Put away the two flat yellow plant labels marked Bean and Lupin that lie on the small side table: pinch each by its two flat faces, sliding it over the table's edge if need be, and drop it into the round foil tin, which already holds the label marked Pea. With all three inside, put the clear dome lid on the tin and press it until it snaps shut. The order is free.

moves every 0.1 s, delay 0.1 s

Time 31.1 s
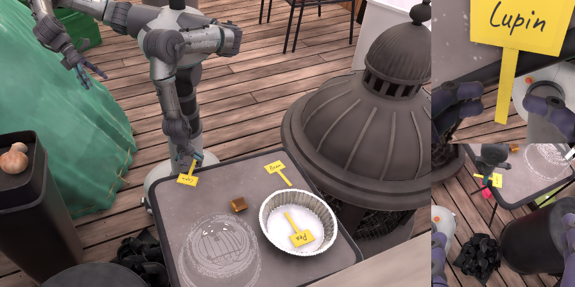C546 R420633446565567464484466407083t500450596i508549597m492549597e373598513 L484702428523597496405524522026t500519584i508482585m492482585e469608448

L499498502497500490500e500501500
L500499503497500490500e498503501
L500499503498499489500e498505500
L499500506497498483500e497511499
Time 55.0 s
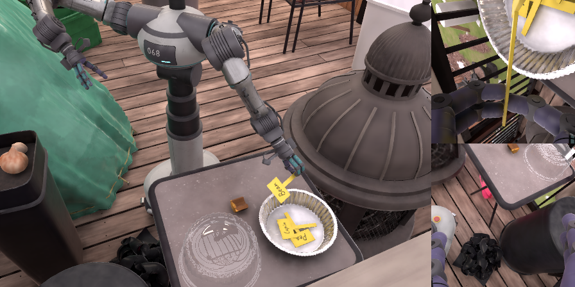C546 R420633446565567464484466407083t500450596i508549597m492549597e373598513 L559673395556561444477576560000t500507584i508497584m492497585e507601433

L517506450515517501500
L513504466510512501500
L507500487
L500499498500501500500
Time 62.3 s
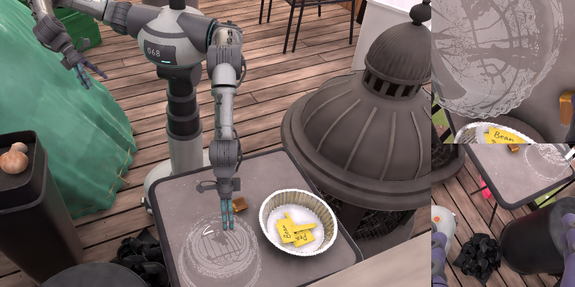C546 R420633446565567464484466407083t500450596i508549597m492549597e373598513 L509680369504594466490534594083t500557592i508443593m492444593e508609430

L501519501
L501515501
L500511501
L499508500
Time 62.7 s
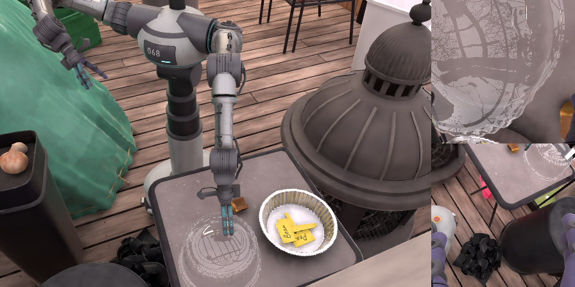C546 R420633446565567464484466407083t500450596i508549597m492549597e373598513 L509688370504594466490534594083t500557592i508444593m492444593e508614429

L494504501
L488502502i500502501
L485501502i500503501
L484501502i500504502m500503502
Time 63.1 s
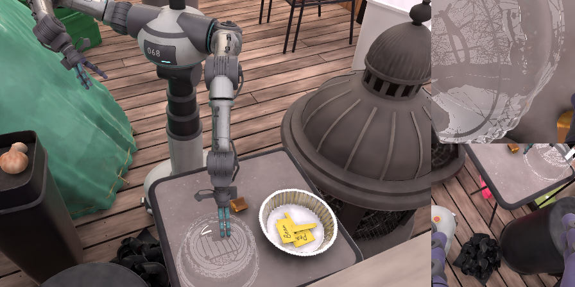C546 R420633446565567464484466407083t500450596i508549597m492549597e373598513 L506690370504594466490534593083t500557592i508441592m492442591e506615429

L484501502m500504502
L485500503i500505502
L486500503m500504502
L485501502i500505502m500504502
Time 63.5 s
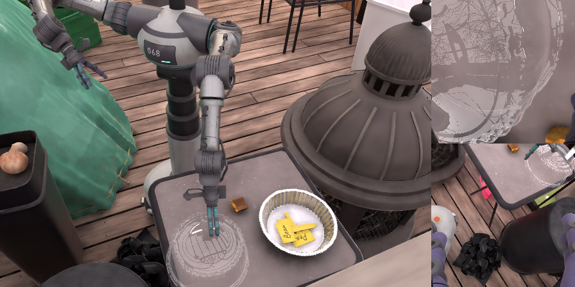C546 R420633446565567464484466407083t500450596i508549597m492549597e373598513 L499690371504594466490535593083t500557592i508442592m492442592e501615429

L485501502
L486501503i500504503
L491501502i500504503
hold
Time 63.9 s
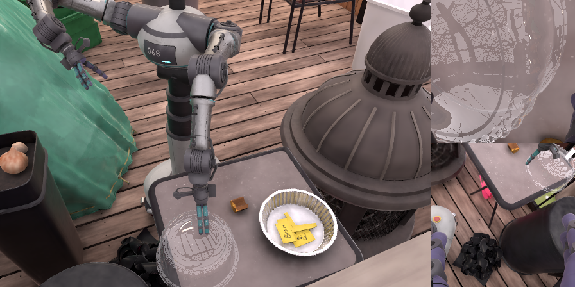C546 R420633446565567464484466407083t500450596i508549597m492549597e373598513 L493690372504594466490535593083t500557592i508443592m492443592e497615430

Lm500504502
hold
L500500503i500505502
L498500514
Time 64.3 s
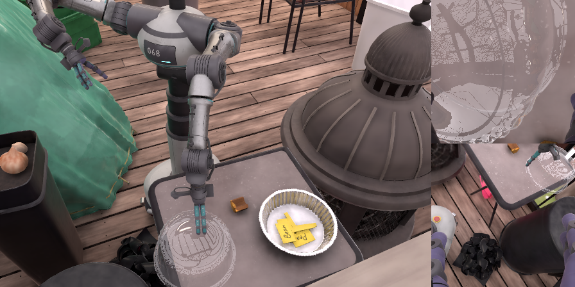C546 R420633446565567464484466407083t500450596i508549597m492549597e373598513 L492690372504594466490535593083t500557592i508443593m492444592e496616430

L495501525
L495500531m500503502
L495500532
L494501531
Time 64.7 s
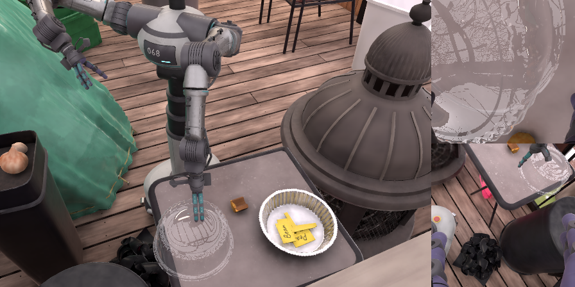C546 R420633446565567464484466407083t500450596i508549597m492549597e373598513 L490690382504594466490535593083t500557592i508444593m492444593e493608433

L494501531
L494500532
L493500531i500504503
L492500531
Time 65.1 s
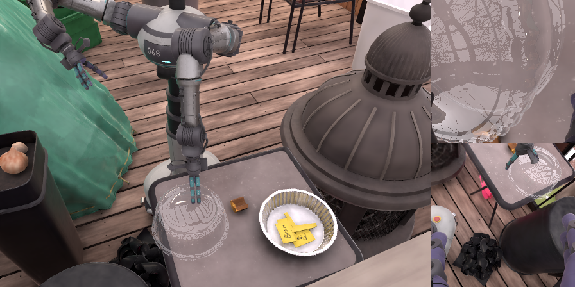C546 R420633446565567464484466407083t500450596i508549597m492549597e373598513 L488690396504594466490535593083t500557592i508444593m492444593e488601437

L493500531
L496501531
L501501531
L505500531
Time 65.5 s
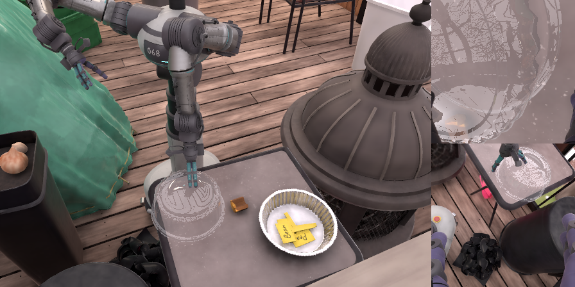C546 R420633446565567464484466407083t500450596i508549597m492549597e373598513 L486690409504594466490535593083t500557592i508443593m492444593e483597442

L506500531i500505502
L507501530
L507500528
L506500523
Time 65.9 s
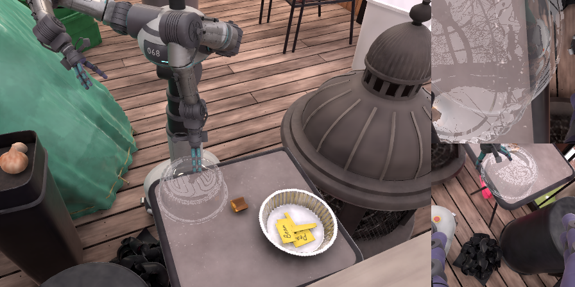C546 R420633446565567464484466407083t500450596i508549597m492549597e373598513 L488690422504594465490535593083t500557592i508444593m492444593e481595445

L504501518
L502498510
L501495503
L500492500i500502501m500501500
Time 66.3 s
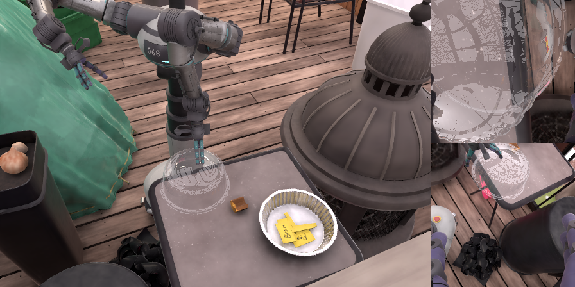C546 R420633446565567464484466407083t500450596i508549597m492549597e373598513 L490689429504594466490534593083t500557592i508446594m492446594e480594446

L500491500i500499499m500498499
L500494500i500497499
Li500497498m500498499
Li500498499
